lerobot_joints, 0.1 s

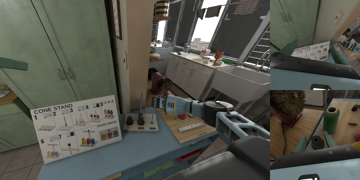R joints 79 41 -91 74 20 -80 -72, 617 -447 67, 47 -69 -56, -83 -56 0, 58. L joints 15 130 28 124 -70 35 31, 437 234 531, 78 -34 -53, -43 -90 -5, 110. Torso joints 500. Base. Head -17 34. Camera 122 -26 603, 79 -24 -56, -29 -96 0
{"right_j1.pos": 79.1, "right_j2.pos": 40.7, "right_j3.pos": -91.3, "right_j4.pos": 73.7, "right_j5.pos": 19.8, "right_j6.pos": -79.8, "right_j7.pos": -72.2, "right_grip.pos": 52, "left_j1.pos": 14.9, "left_j2.pos": 130.1, "left_j3.pos": 27.5, "left_j4.pos": 124.3, "left_j5.pos": -70.0, "left_j6.pos": 35.0, "left_j7.pos": 31.3, "left_grip.pos": 100, "t1.pos": 499.6, "forward.pos": 0.0, "left.pos": 0.0, "turn_left.pos": 0.0, "pan.pos": -17.1, "tilt.pos": 34.4}

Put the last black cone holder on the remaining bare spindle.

{"right_j1.pos": 78.3, "right_j2.pos": 39.2, "right_j3.pos": -93.6, "right_j4.pos": 70.8, "right_j5.pos": 19.7, "right_j6.pos": -77.5, "right_j7.pos": -69.9, "right_grip.pos": 52, "left_j1.pos": 15.0, "left_j2.pos": 130.1, "left_j3.pos": 27.5, "left_j4.pos": 124.3, "left_j5.pos": -70.0, "left_j6.pos": 35.0, "left_j7.pos": 31.3, "left_grip.pos": 100, "t1.pos": 499.6, "forward.pos": 0.1, "left.pos": 0.0, "turn_left.pos": 0.0, "pan.pos": -17.0, "tilt.pos": 34.4}
